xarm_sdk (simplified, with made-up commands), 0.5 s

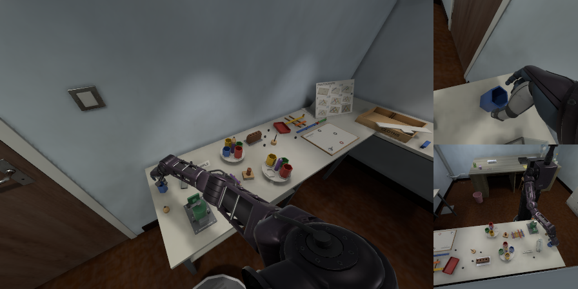R 631 -8 73, 0 0 -100, 83 56 0, 40, tips 12 3 104, 13 76 105, 5 36 62, -8 34 55, -19 34 49. Base. Head -31 42. Camera 124 -44 709, 64 -38 -67, -51 -86 0
arm.set_servo_cartesian([631.4, -7.6, 72.5, -180.0, -0.4, 123.7])
arm.set_gripper_position(426)
arm.move_thumb(12.3, 3.1, 104.2)
arm.move_index(12.5, 75.6, 105.2)
arm.move_middle(5.3, 36.5, 61.9)
arm.move_ring(-8.5, 34.0, 55.2)
arm.move_little(-18.5, 33.6, 49.2)
base.move(0.0, 0.0, 0.0)
head.move(-30.5, 42.1)

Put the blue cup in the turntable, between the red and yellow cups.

arm.set_servo_cartesian([631.7, -7.7, 55.2, -180.1, -0.3, 123.7])
arm.set_gripper_position(430)
arm.move_thumb(12.4, 2.7, 104.2)
arm.move_index(12.6, 75.8, 105.2)
arm.move_middle(5.4, 36.6, 61.7)
arm.move_ring(-8.5, 34.0, 54.7)
arm.move_little(-18.2, 34.0, 49.0)
base.move(0.0, -0.1, 0.0)
